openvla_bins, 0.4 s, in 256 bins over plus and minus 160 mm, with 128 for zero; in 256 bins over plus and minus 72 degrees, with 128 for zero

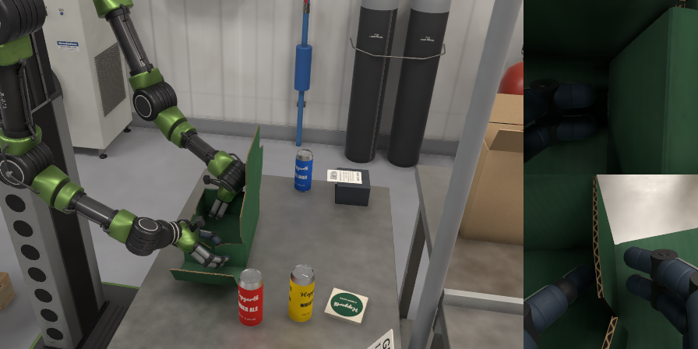R -107 219 1347, 83 48 30, -4 58 -81, 22, tips 0 -20 146, 12 18 146, -12 19 146. L -147 123 1593, -39 70 60, 20 -57 80, 25, tips 0 25 129, 12 -18 129, -12 -17 127. Base. Camera 943, 1 -85 -52

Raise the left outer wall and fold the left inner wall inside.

99 66 110 126 121 154 53 128 128 128 128 128 128 128 128 128 127 128 128 128 128 128 65 128 125 129 128 128 128 128 124 130 128 128 128
